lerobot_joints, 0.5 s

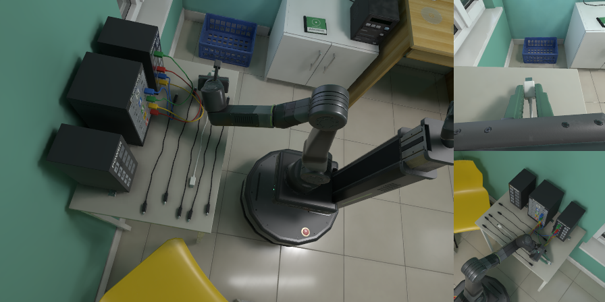R joints 4 26 90 -59 66 105, 552 -241 834, 12 -79 -60, -99 -15 0, 17. Torso joints 127. Base. Camera 486 435 1754, -4 -37 -93, -98 -17 11
{"j1.pos": 3.7, "j2.pos": 25.5, "j3.pos": 90.0, "j4.pos": -59.4, "j5.pos": 65.7, "j6.pos": 104.7, "grip.pos": 15, "t1.pos": 127.4, "forward.pos": 0.0, "left.pos": 0.0, "turn_left.pos": 0.0}

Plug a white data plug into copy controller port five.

{"j1.pos": 6.2, "j2.pos": 20.3, "j3.pos": 89.9, "j4.pos": -58.7, "j5.pos": 50.0, "j6.pos": 86.5, "grip.pos": 0, "t1.pos": 127.4, "forward.pos": -0.2, "left.pos": 0.0, "turn_left.pos": 0.0}
